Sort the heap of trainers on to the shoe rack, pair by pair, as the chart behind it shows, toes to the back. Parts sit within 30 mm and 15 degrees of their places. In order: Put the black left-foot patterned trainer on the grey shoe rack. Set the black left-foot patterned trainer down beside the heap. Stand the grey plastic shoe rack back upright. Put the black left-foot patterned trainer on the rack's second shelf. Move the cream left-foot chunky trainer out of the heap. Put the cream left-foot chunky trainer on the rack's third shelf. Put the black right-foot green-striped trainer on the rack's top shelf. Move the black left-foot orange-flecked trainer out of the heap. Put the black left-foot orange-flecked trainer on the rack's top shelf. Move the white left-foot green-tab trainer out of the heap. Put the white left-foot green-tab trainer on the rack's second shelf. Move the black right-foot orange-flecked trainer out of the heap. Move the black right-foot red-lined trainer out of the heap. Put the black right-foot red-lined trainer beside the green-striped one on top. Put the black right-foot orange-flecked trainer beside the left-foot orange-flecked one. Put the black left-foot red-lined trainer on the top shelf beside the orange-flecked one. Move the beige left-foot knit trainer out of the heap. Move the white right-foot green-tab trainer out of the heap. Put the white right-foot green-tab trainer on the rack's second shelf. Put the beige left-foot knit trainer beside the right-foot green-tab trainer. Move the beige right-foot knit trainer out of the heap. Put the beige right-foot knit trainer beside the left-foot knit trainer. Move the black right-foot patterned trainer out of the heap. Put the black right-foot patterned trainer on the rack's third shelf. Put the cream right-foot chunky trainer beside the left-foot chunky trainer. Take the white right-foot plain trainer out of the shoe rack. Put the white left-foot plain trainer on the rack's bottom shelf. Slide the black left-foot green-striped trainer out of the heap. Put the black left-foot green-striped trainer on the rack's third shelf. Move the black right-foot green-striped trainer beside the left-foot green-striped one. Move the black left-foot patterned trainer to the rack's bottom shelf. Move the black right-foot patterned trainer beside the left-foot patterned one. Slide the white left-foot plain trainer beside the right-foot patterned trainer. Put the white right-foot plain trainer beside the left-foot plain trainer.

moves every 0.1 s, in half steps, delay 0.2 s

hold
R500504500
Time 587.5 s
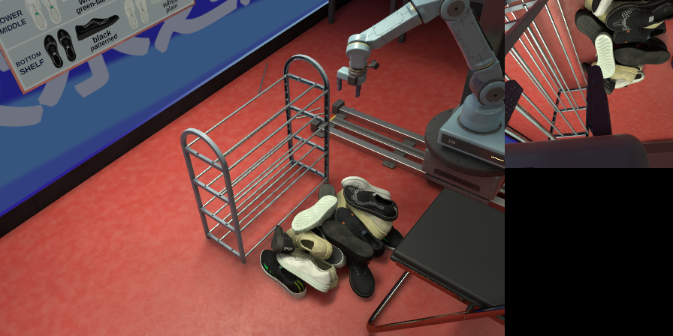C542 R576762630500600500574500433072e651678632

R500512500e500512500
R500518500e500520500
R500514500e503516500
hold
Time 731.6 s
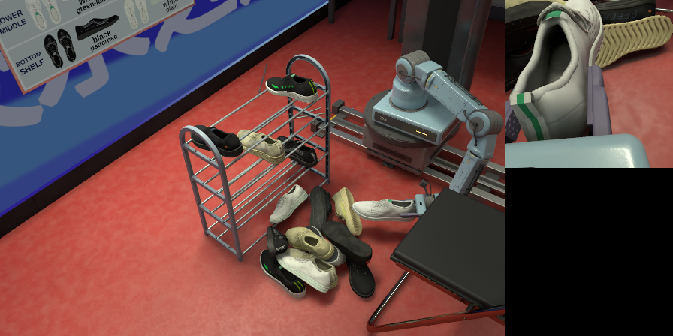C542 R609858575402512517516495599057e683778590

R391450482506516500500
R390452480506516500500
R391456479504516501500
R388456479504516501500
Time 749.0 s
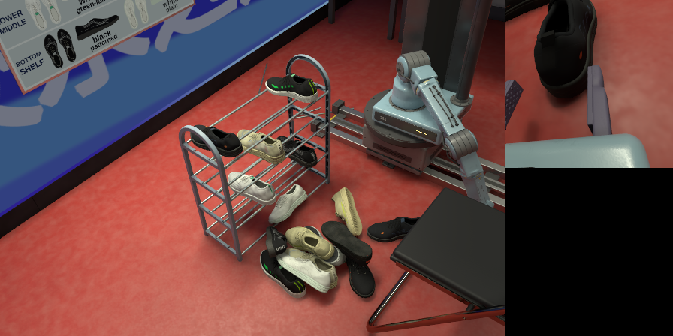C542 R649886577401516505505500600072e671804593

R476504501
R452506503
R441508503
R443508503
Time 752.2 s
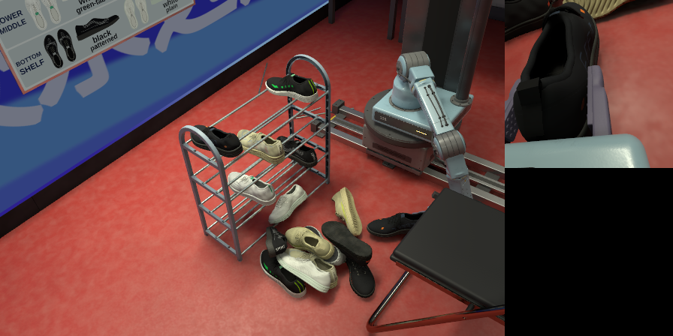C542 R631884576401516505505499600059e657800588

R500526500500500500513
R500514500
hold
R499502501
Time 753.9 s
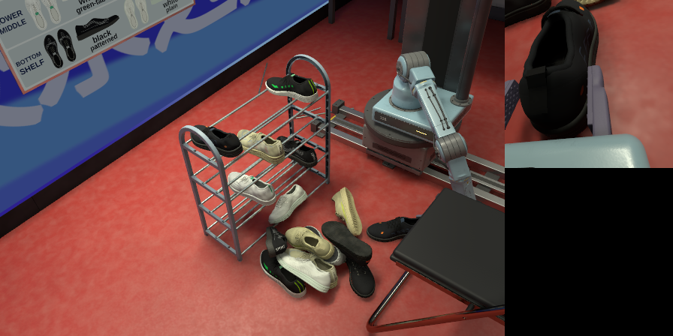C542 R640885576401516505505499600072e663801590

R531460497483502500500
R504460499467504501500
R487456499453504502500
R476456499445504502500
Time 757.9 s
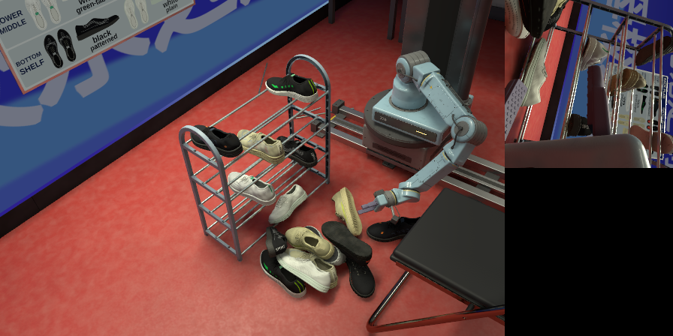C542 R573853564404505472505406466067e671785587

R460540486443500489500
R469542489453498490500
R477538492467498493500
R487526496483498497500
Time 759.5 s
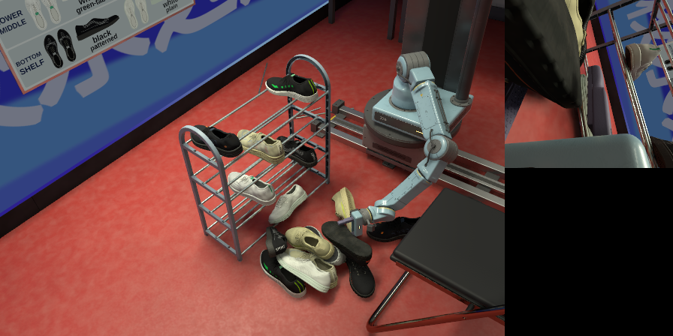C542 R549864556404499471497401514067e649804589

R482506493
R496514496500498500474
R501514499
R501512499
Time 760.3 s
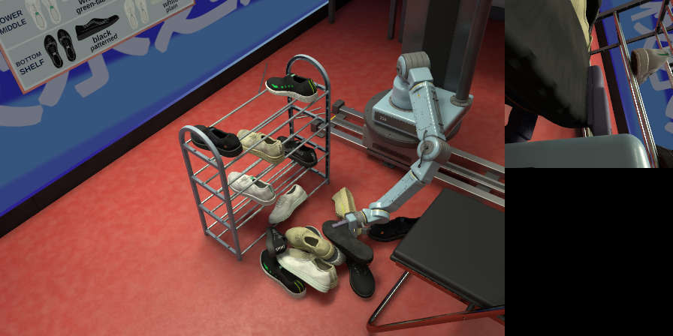C542 R545866554405501470495401513044e645805589

R500492500
R500474500
R499452499
R501436499499500499490
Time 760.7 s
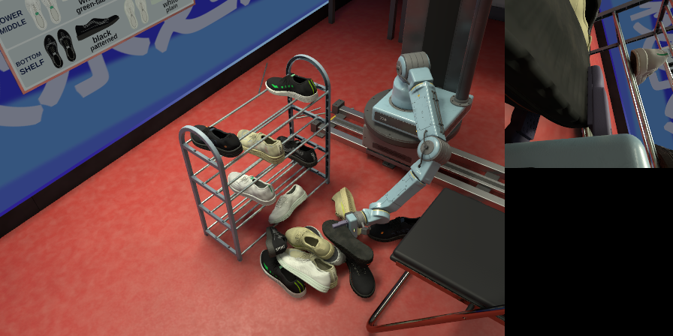C542 R545864554404499471497401513043e645804589

R501436499
R500442500499500501500
R499460501
hold
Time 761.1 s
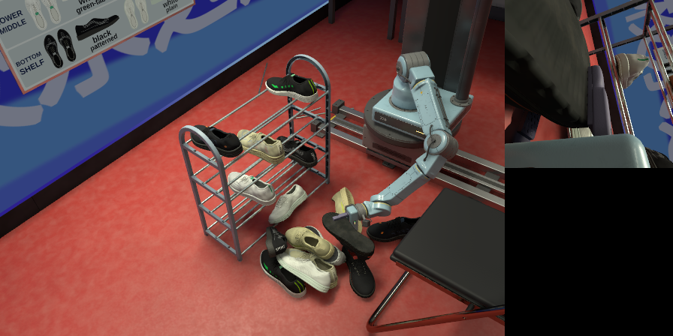C542 R545852554404499471497401513042e650794586

hold
hold
R500498500499500499500
hold
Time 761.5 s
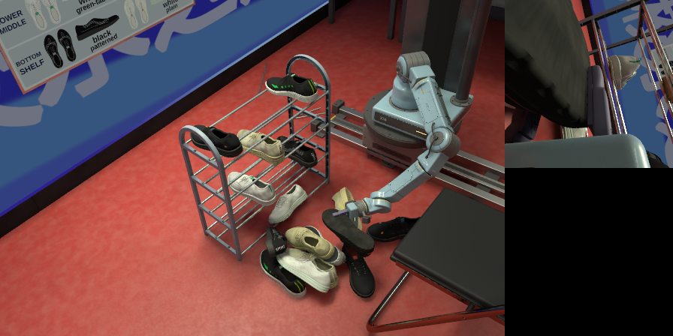C542 R545849554404499471497401513042e650793586

hold
R507498516506500492500
R513496535516500482500
R521498558527500470500
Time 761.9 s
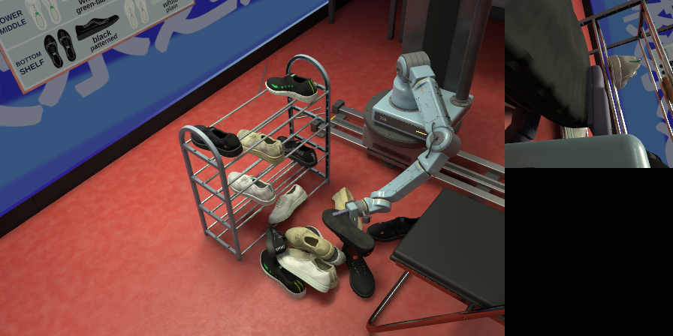C542 R546849555404502470495401511042e651791585

R531506576534500460500e499394487
R537510588540500455500
R540514590541502453500
R543518590541502453500
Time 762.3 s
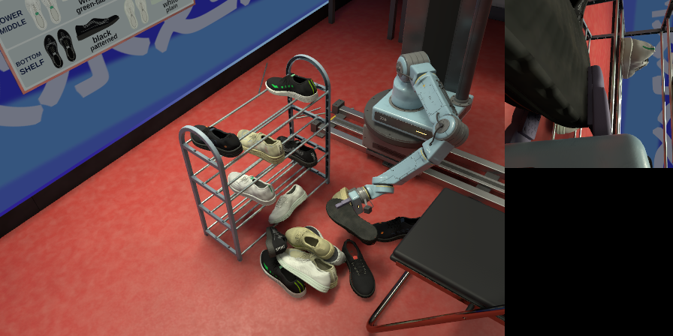C542 R551850568408529473473404491042e653778583

R544518592541500453500
R543518590541500453500
R543520588541500453500
R544522589542500455500
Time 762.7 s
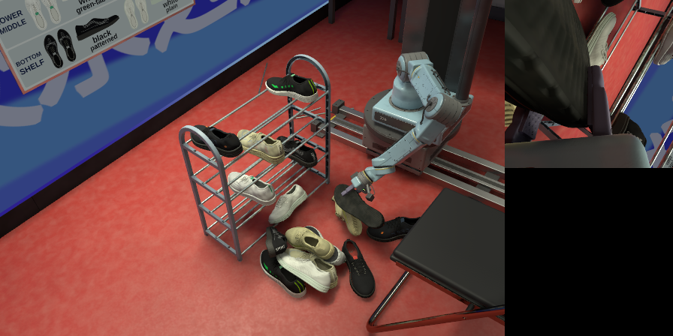C542 R561854590427568490441430460041e639749585

R544522589542500455500
R544524589541502453500
R543524585541502453500
R543526585541500453500
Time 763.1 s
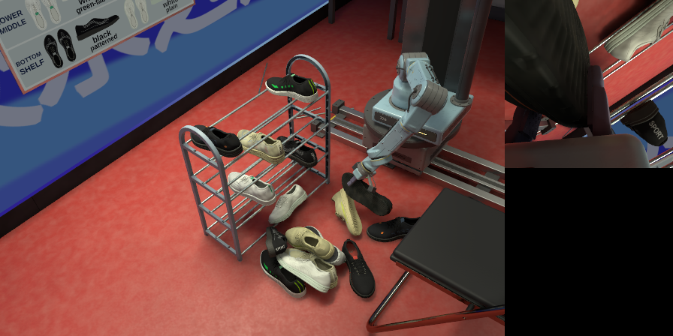C542 R571859609453587515424468444041e628740588

R543526585541500453500
R541528583544500453500
R541528581544500453500
R543530579542502455500e449560503
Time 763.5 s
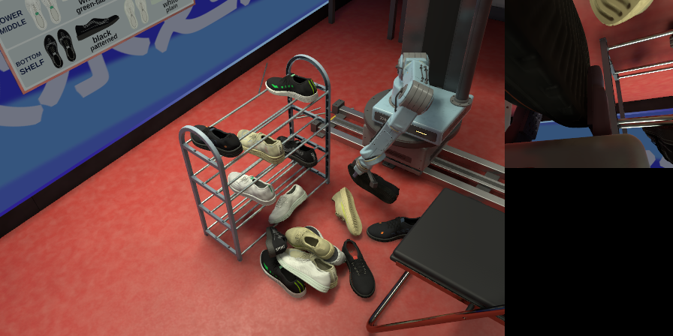C542 R580864627483589543421514440041e618744590

R541534578541502453500
R538540578541500453500
R535546569538500459500
R523558545525500472500
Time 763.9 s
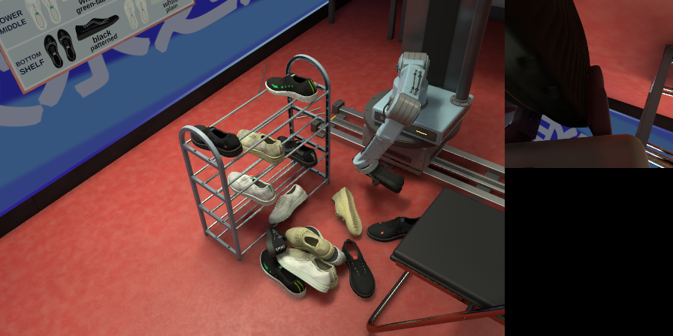C542 R588870642508575566431552450041e610754590

R510568521511500486500
R503558506
R500542500
R499534499499500499500
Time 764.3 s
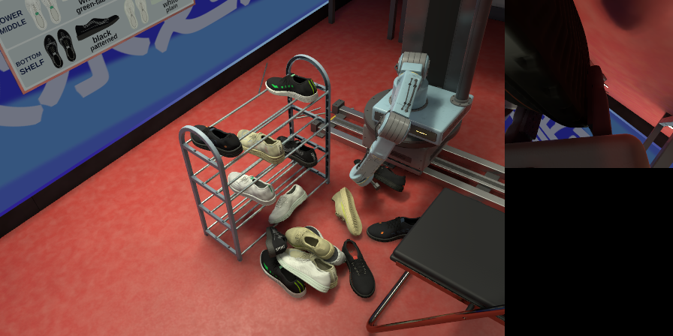C542 R593884651520561577441570460041e605777591

R500530500501500499531
R500518500
hold
R501500499
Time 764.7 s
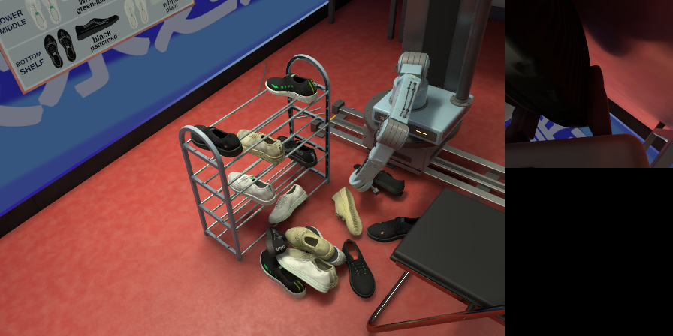C542 R592891651520560577442571460052e604784592

hold
hold
R500500497499500501500
R494500483493500501500
R491500466490500501500
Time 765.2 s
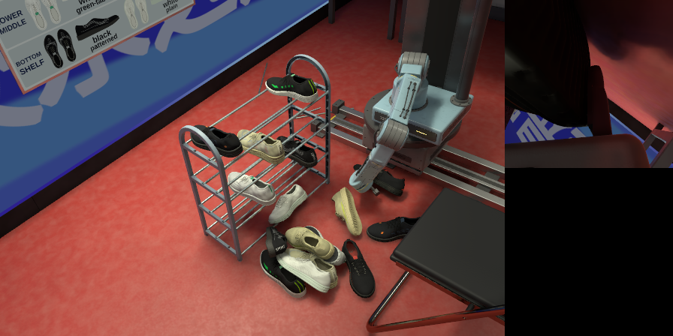C542 R593891651520560577442571460072e604783592

R490504459493500501500
R490510456499500501500
R490518462507500499500
R490524465513500496500
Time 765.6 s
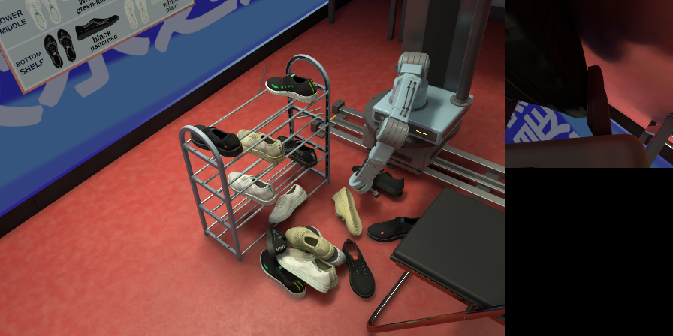C542 R591891643519564574441568456072e605782592

R490520462511500497500
R490508459507500499500
R490494462
R491478469
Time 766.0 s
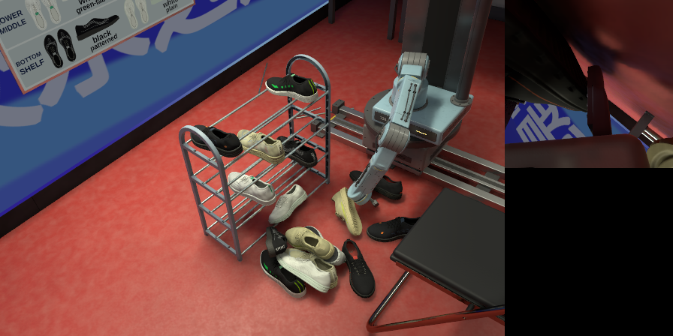C542 R589895635521558579443573462072e607789592

R493466476
R494464483
R497478492
hold
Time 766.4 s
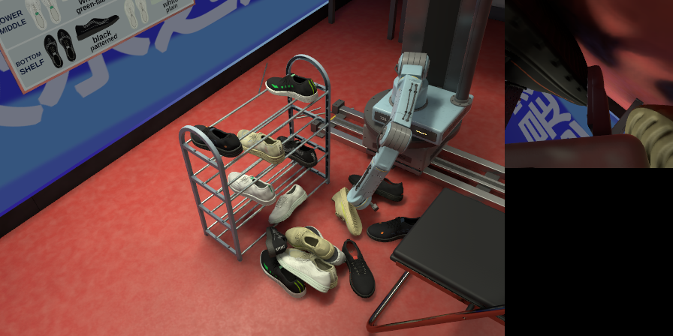C542 R587891629521558579443573462072e607786591

hold
hold
hold
R506488503506494492500
R513474507513486482500
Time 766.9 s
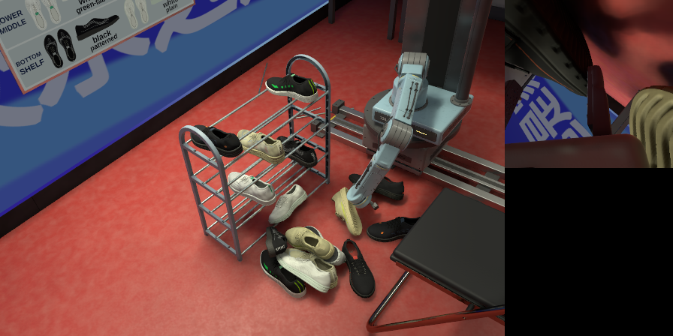C542 R587888628520558579442572462072e608783591

R523466506517478472500
R528460506520470463500
R531460503524466459500
R534462500525466458500
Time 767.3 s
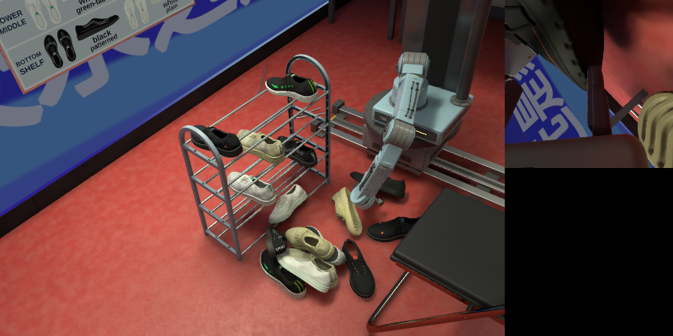C542 R590882629519547586460584463072e610783590

R534464497525466458500
R534464497525466458500
R534468497525466458500
R534472494525466458500
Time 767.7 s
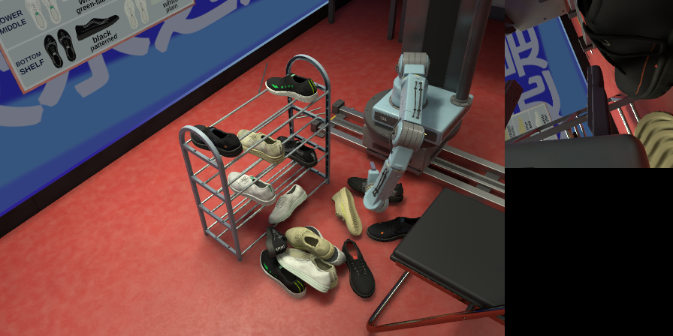C542 R597874629506526596497597474072e617783587

R533474493527466456500
R533476493525466458500
R534480491524466456500
R533482490524466456500
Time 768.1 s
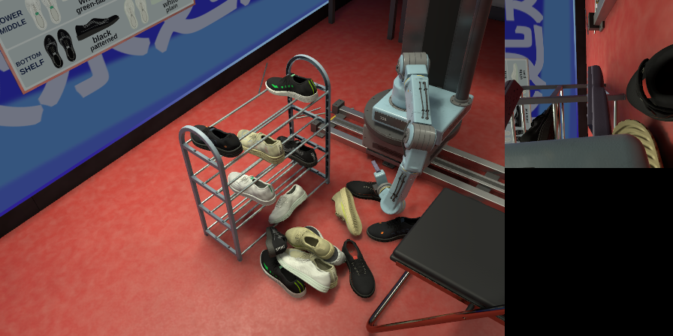C542 R605868628486509599533594496072e628784585

R533486490525466458500
R533488490525466458500
R531492489525464458500
R531496489525464458500e548494500
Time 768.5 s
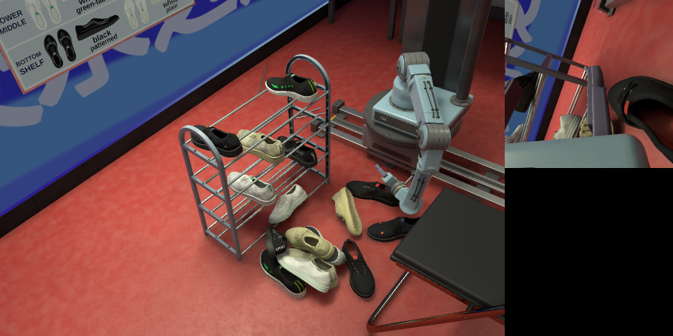C542 R613864626460499591561574528072e643784584

R531502489524466456500e547494501
R530506490524468456500e548494503
R530512490525466458500e547496504
R530518490524466459500
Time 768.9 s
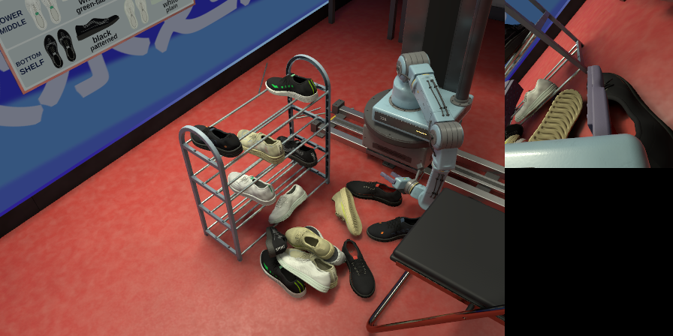C542 R618864623439500580570548553072e651783584

R528524491523466458500
R527530493523468460500
R520532494518474467500
R513532499511482477500
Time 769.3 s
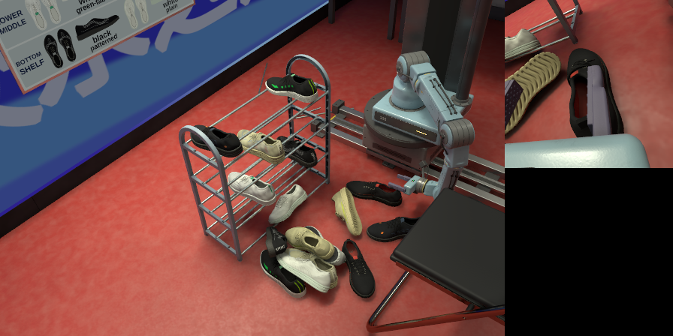C542 R625868621422509562563515576072e660782585

R507520499506492489500
R503508500
R500500500500500500500
hold
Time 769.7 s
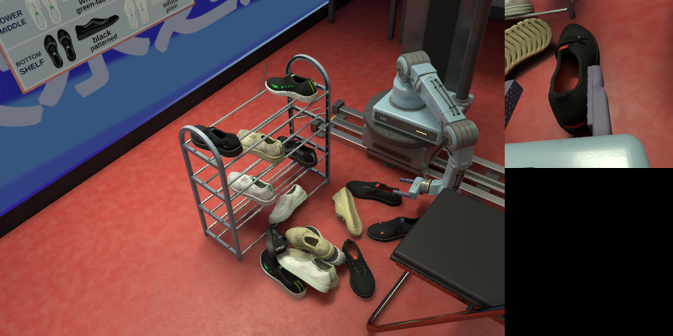C542 R627874621417516554555500584072e665785586

R499502501
R492520509500496500500
R483538517500492500500
R477546520500492500500
R475544517
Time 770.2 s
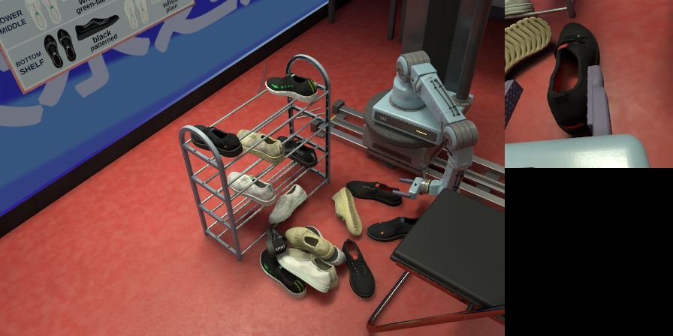C542 R626876622416515552553500585072e665789587

R476538513
R479534513
R482530510
R483528509500500500493
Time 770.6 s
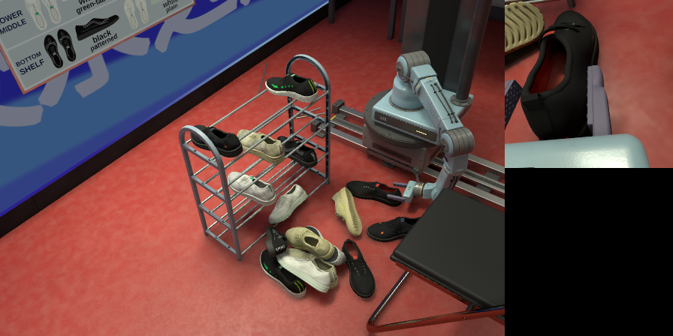C542 R621885626415515550551500586072e663798589

R487518501
R492508494500500497482
R493504496
R494504497504502501460
